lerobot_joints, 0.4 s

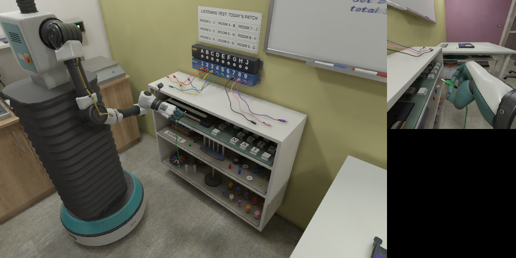R joints -14 18 89 -54 -73 144, 336 -506 847, 52 -49 -69, -38 -87 33, 1, tips 18 36 106, 19 57 107, 6 46 62, -10 43 56, -22 42 51. Torso joints 413. Base. Camera -536 -1176 1549, 67 46 -58, 55 -83 -3
{"j1.pos": -14.0, "j2.pos": 18.3, "j3.pos": 88.5, "j4.pos": -54.1, "j5.pos": -73.3, "j6.pos": 144.2, "grip.pos": 1, "thumb_x.pos": 17.9, "thumb_y.pos": 35.6, "thumb_z.pos": 106.4, "index_x.pos": 19.1, "index_y.pos": 56.7, "index_z.pos": 107.2, "middle_x.pos": 6.4, "middle_y.pos": 45.6, "middle_z.pos": 62.4, "ring_x.pos": -9.9, "ring_y.pos": 43.1, "ring_z.pos": 55.7, "little_x.pos": -21.7, "little_y.pos": 41.6, "little_z.pos": 50.7, "t1.pos": 412.5, "forward.pos": 0.0, "left.pos": 0.0, "turn_left.pos": 0.0}

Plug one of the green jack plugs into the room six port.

{"j1.pos": -14.0, "j2.pos": 18.3, "j3.pos": 88.6, "j4.pos": -54.1, "j5.pos": -73.3, "j6.pos": 144.1, "grip.pos": 0, "thumb_x.pos": 19.1, "thumb_y.pos": 42.4, "thumb_z.pos": 103.9, "index_x.pos": 20.5, "index_y.pos": 48.5, "index_z.pos": 101.5, "middle_x.pos": 6.4, "middle_y.pos": 45.7, "middle_z.pos": 62.4, "ring_x.pos": -10.1, "ring_y.pos": 42.6, "ring_z.pos": 55.9, "little_x.pos": -21.0, "little_y.pos": 40.8, "little_z.pos": 51.6, "t1.pos": 412.5, "forward.pos": -0.1, "left.pos": 0.2, "turn_left.pos": 0.0}
